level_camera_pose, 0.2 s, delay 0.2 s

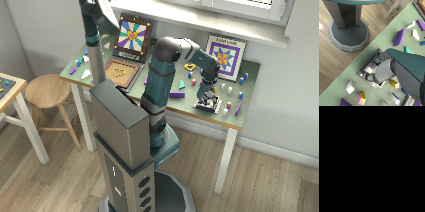R 251 1291 1146, 57 80 -20, -75 60 27, 1, tips 20 34 123, 19 59 108, 6 40 64. Base. Camera 2108, 0 75 66, 100 0 0
R563823536557580480425560527001t500500500i500500500m500500500 B500500500

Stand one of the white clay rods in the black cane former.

R563823536557580480425560527006t503493501i500499500
